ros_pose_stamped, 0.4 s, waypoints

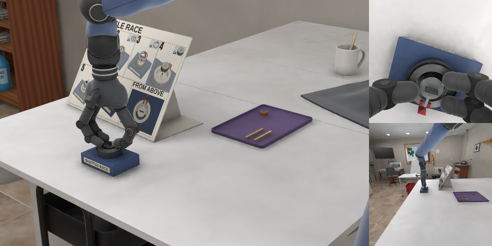R 965 -214 55, 0 0 -100, 98 22 0, 25, tips 0 -25 158, 15 23 160, -15 23 160. Base. Camera -76 735 685, 60 -71 -38, -77 -64 -1
pose: {position: {x: 0.9655, y: -0.2137, z: 0.0552}, orientation: {x: -0.624, y: -0.781, z: 0.001, w: 0.001}}
gripper: {position: 0.0250}
thumb: {thumb_x: 0.0000, thumb_y: -0.0246, thumb_z: 0.1585}
index: {index_x: 0.0152, index_y: 0.0226, index_z: 0.1601}
middle: {middle_x: -0.0152, middle_y: 0.0231, middle_z: 0.1598}
base: {forward: 0.0000, left: 0.0000, turn_left: 0.000}

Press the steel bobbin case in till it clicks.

pose: {position: {x: 0.9652, y: -0.2136, z: 0.0631}, orientation: {x: -0.624, y: -0.781, z: 0.001, w: 0.001}}
gripper: {position: 0.0240}
thumb: {thumb_x: 0.0000, thumb_y: -0.0221, thumb_z: 0.1584}
index: {index_x: 0.0152, index_y: 0.0210, index_z: 0.1602}
middle: {middle_x: -0.0152, middle_y: 0.0212, middle_z: 0.1598}
